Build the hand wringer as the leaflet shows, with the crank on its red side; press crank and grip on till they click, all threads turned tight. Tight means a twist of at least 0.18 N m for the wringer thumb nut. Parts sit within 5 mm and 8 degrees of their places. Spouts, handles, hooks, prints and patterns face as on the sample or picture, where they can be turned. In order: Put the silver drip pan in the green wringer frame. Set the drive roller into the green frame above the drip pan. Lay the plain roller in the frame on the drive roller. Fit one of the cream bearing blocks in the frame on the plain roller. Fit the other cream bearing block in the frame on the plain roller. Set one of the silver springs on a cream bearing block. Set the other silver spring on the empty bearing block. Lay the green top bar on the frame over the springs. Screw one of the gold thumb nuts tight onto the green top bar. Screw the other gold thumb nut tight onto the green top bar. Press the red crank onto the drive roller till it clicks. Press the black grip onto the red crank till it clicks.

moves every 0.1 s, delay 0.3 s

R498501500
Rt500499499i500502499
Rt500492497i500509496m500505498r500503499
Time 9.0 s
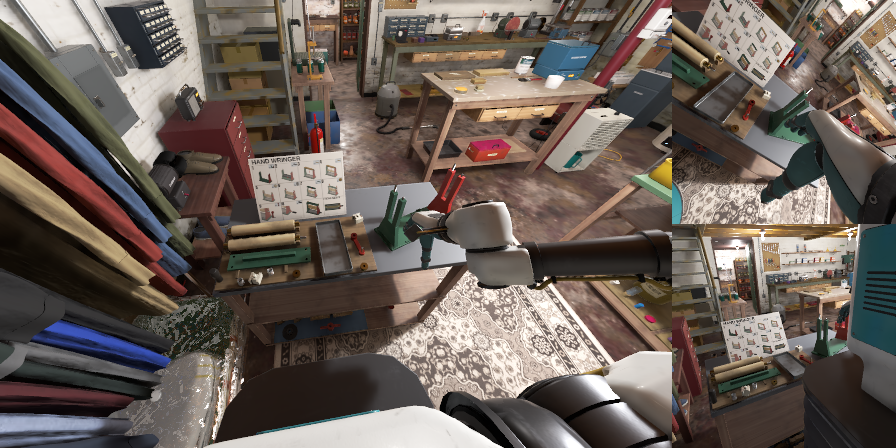C548 R552614334500600500484500599096t515488623i521606624m504606625r487607622l472604602e620533272 E492548

Rt498485492i500517490m500514492r500510495l499505497
Rt499480487i500522485m500518487r500514491l499511492
Rt499484487i500517487m500517486r500519485l498517485
Ri500511490m500512490l499513488
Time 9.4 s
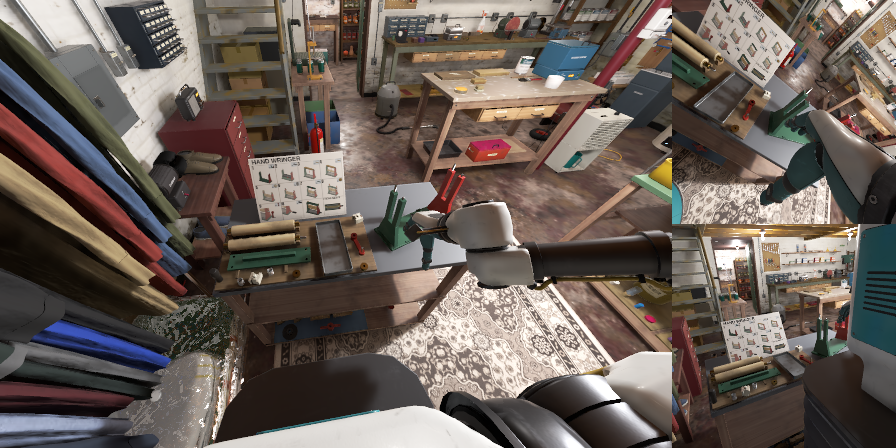C548 R552614334499600500484500599096t515486622i521606624m504607625r487607621l472604602e620534272 E492548

Rt501496495i500504495m500506495
Rr500504497l499505495
Rl499504496
B503498503
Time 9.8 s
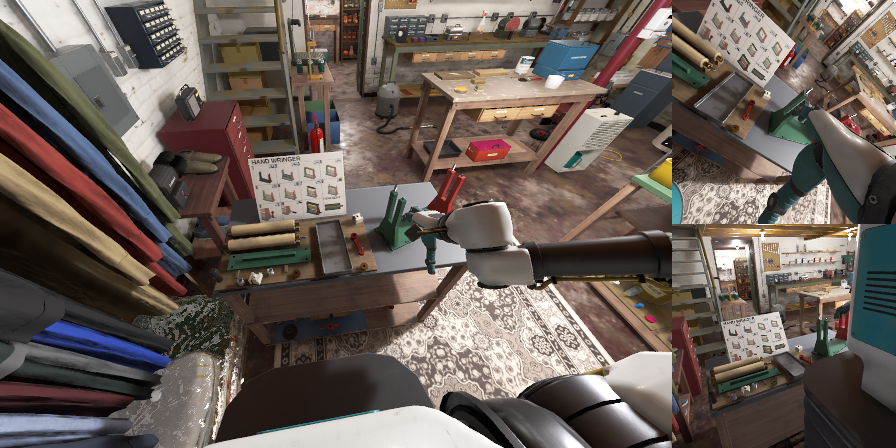C548 R552614334499600500484500599096t514465608i521630608m504629609r487628606l470621588e620534272 E492548

B512493510
B523486520
B533480528
B539477533
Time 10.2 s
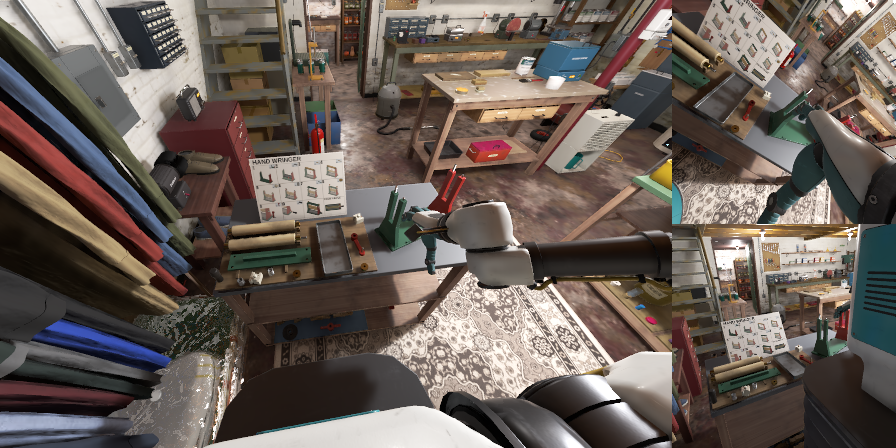C548 R552614334500600500484500599096t515464606i521630607m504630608r487631605l469625584e620534272 E492548

B540476534
B538477533
B531481527
B522487519
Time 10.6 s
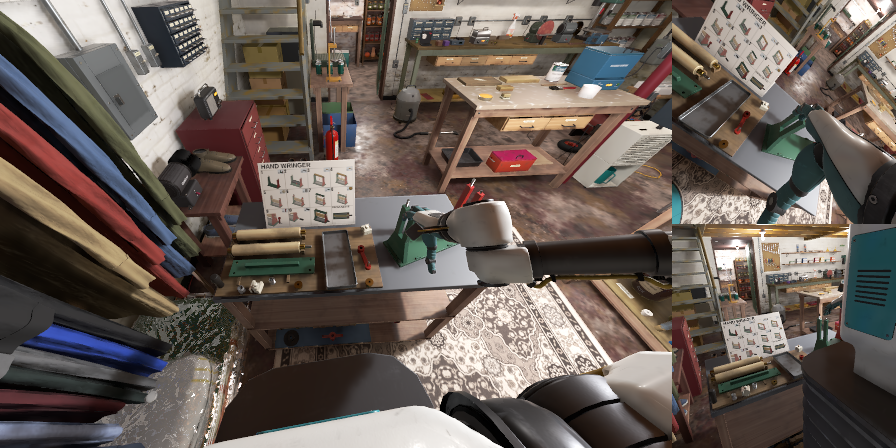C548 R553615335499600500484500599096t515464606i521630607m504630608r487631604l469625583e620533273 E492548

B511494510
R497500496
hold
hold
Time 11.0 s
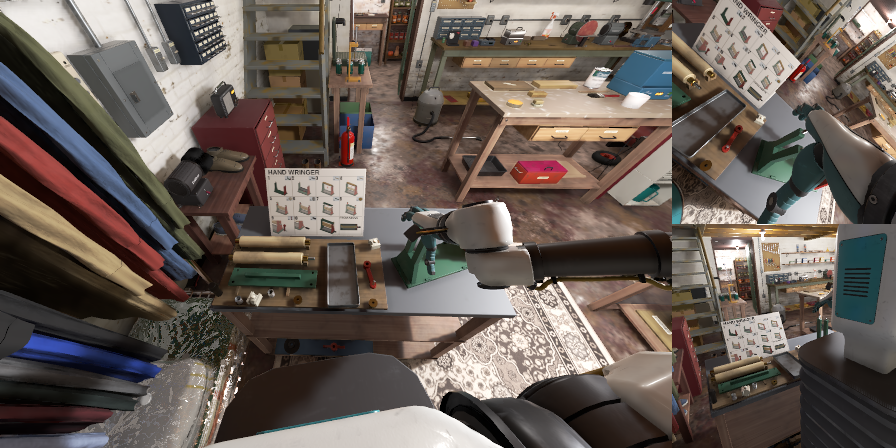C549 R552615333500600500484500599096t515464606i521630607m504630608r487631604l469625583e619533269 E492548

hold
hold
hold
hold
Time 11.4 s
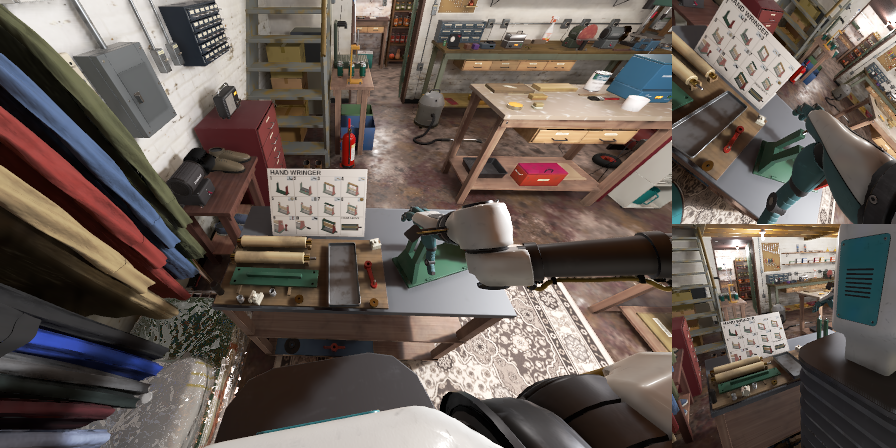C548 R552614334499600500484500599096t515464606i521630607m504630608r487631604l469625583e620534273 E492548

hold
hold
R498498501501498500500t500505505i500491507m500492507r500491507l502494508
R498496504502495501500t500512510i500488510m500488510r500488510l503491511
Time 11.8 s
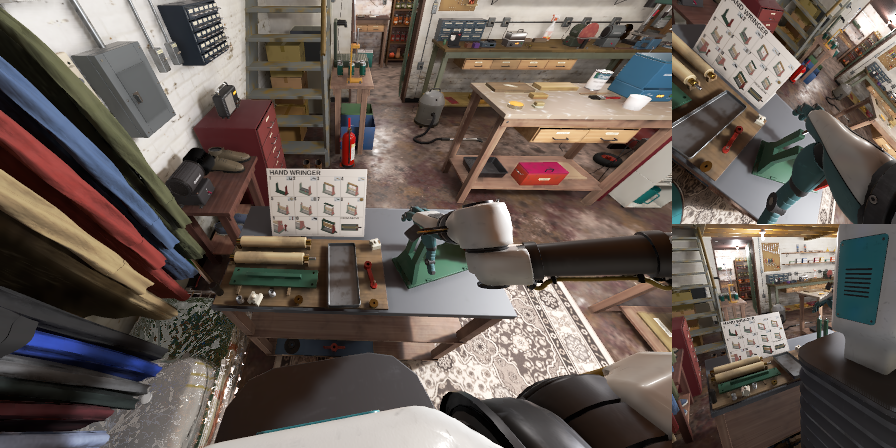C548 R552614334499600500484500599096t515464606i521630607m504630608r487631604l469625583e620533272 E492548

R498493507504492502500i500488509m500488509r500488510
R499491509505489503500t500509506i500495504m500495504r500495504
R499491509506488503500t500506503i500495503m500495503r500495503l500496504
R500493508507489503500t500504502
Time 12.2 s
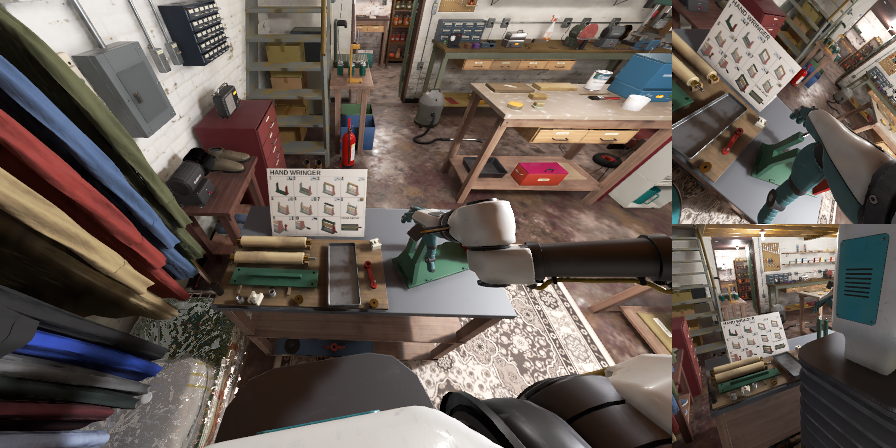C548 R552613335499600502480498598096t515471613i521621615m504621616r487622612l471618591e621535270 E492548

R500497507506490502500t500500501m500498501
R499501506505491502500t501509503i500490504m500494502
R499506505504492501500t500497499i500500501m500499501
R498510504503494501500t500503501i500499500e491555485
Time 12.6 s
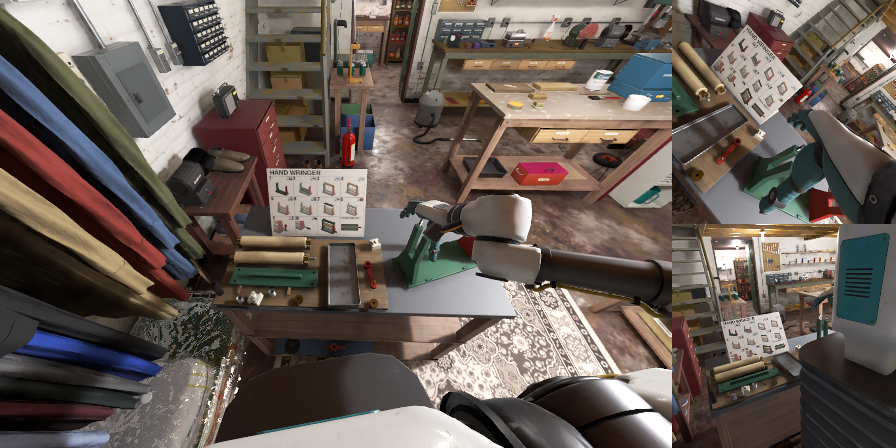C548 R553609338493599509466489593096t515479618i521614619m504615620r487616616l472612597e625550261 E492548

R497513502502494501500t500516504i500493502m500496501e490548490
R495515501501494501500t500499500i500502499m500501500e487542492
R494516500500494500500
R492517500499494500500
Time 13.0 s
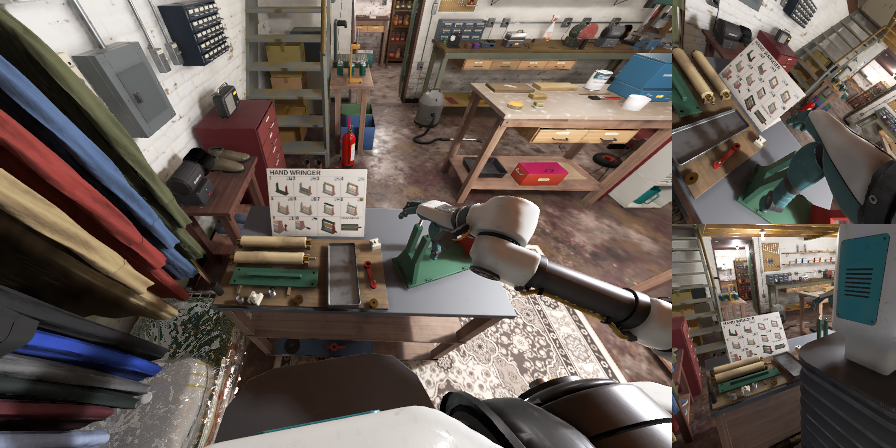C548 R553611340490599513457484589096t515482619i521611621m504613621r487615617l472612597e624571254 E492548

R490518500498494500500
R488518500498493500500t500499499
R486518500497493499500
R485516500497493499500
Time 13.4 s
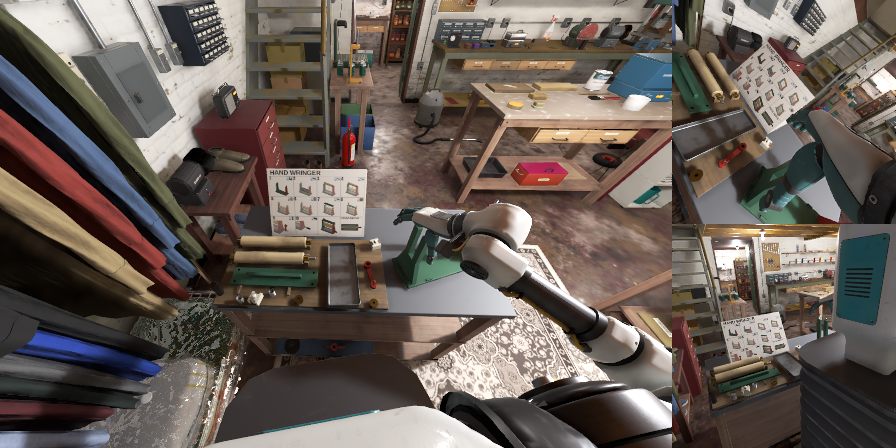C548 R551617340488599512450484585096t515480619i521613620m504614621r487615617l472612597e617591251 E492548

R483514502497493499500
R483512504497493499500
R482510507497493499500
R481508509497492498500
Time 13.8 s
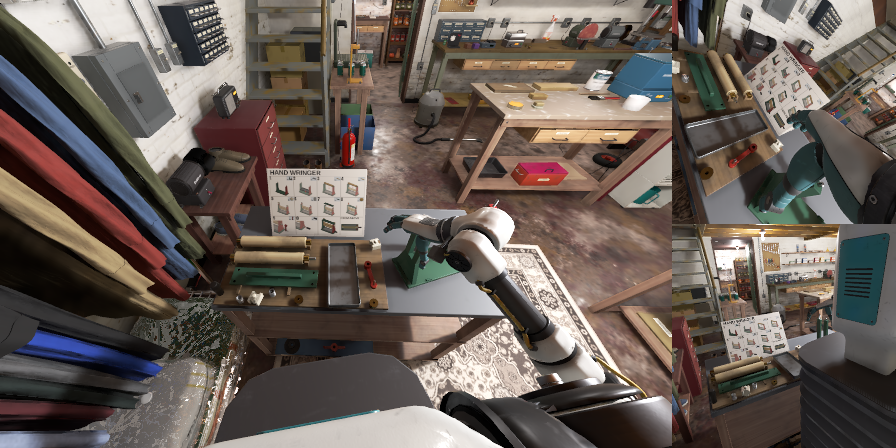C548 R547624339488599507442487580096t515480619i521613620m504614621r487615617l472612597e603610251 E492548

R479507512497492498500
R477507515497491498500
R473512517497488499500
R470519518496485500500
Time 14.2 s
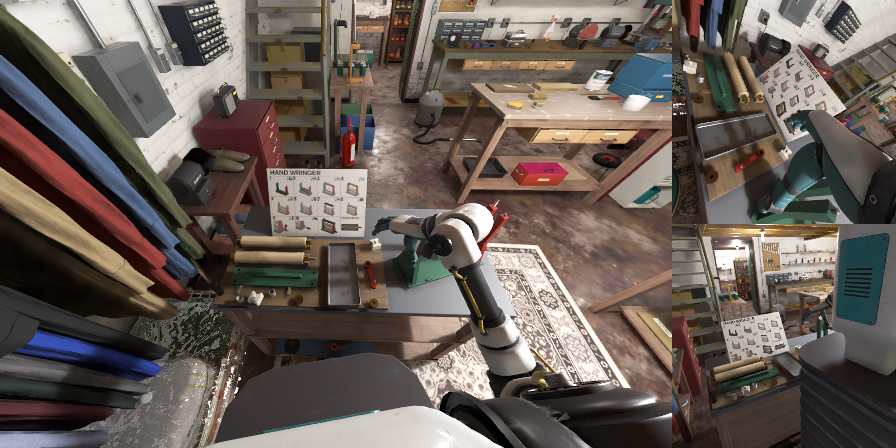C548 R541627341489599503435491575096t515480618i521613620m504614621r487615617l472612597e585622258 E492548

R469526518496483500500
R470530516497482500500
R472533513497482500500
R475534510497483500500
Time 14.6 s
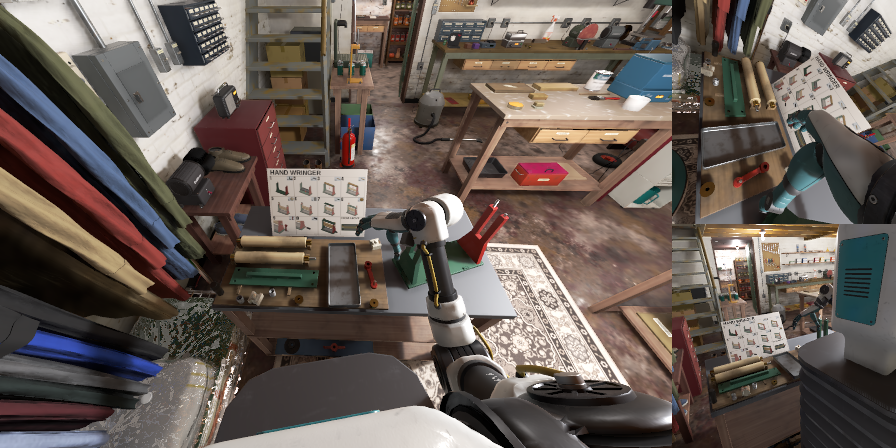C548 R530633348490599495421496562096t515480618i521613620m504614621r487615617l472612597e563627268 E492548

R479534508498484500500
R481534505498484500500
R482534503498484500500
R483534501498484500500
